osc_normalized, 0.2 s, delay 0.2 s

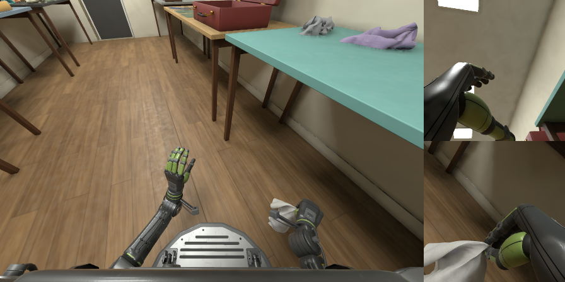R 294 -382 320, 31 -29 -91, 68 -59 42, 0, tips 14 32 124, 22 47 125, 4 48 126, -13 47 122, -28 49 110. L 415 87 530, 85 -39 34, 31 -14 -94, 96, tips 15 10 124, 21 -104 125, 4 -104 125, -13 -105 122, -27 -99 105. Base. Head 0 48. Camera 97 1 973, 67 0 -74, 0 -100 0

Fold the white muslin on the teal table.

[0.000, 0.000, 0.000, 0.000, 0.000, 0.000, 1.00, 0.000, 0.000, 0.000, 0.000, 0.000, 0.000, 0.000, 0.000, 0.000, 0.000, 0.000, 0.000, 0.000, 0.000, 0.000, 0.000, 0.000, 0.000, 0.000, 0.000, 0.000, -1.00, 0.000, 0.000, 0.000, 0.000, 0.000, 0.000, 0.000, 0.000, 0.000, 0.000, 0.000, 0.000, 0.000, 0.000, 0.000, 0.033, 0.112, -0.040, 0.000, 0.000]
